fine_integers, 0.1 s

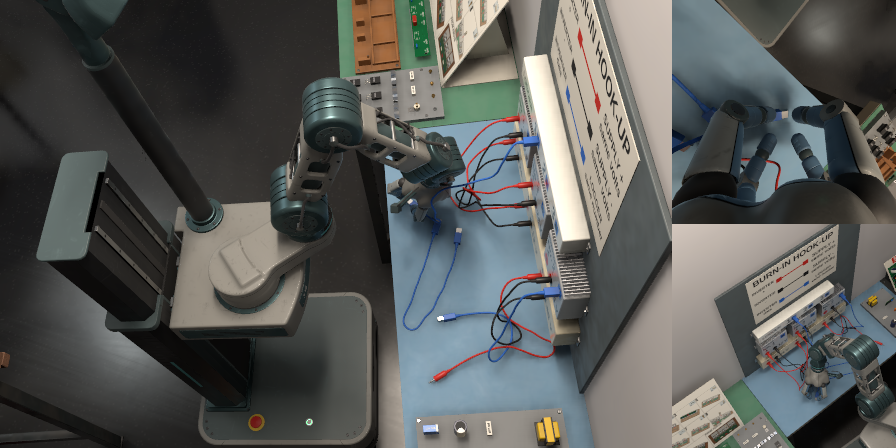R 416 216 41, -25 26 -93, 5 96 26, 37, tips 0 -28 158, 28 0 157, 0 28 158, -28 0 157. Base. Camera 469 -579 1377, -15 48 -87, 99 3 -16
41631,21624,4055,-276,-28600,-3865,3681,0,-2777,15777,2786,0,15732,0,2805,15766,-2767,0,15741,0,0,0

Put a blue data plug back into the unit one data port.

41249,21214,2133,-300,-28630,-3829,3676,0,-2815,15780,2849,0,15740,0,2795,15770,-2830,0,15748,0,1,2
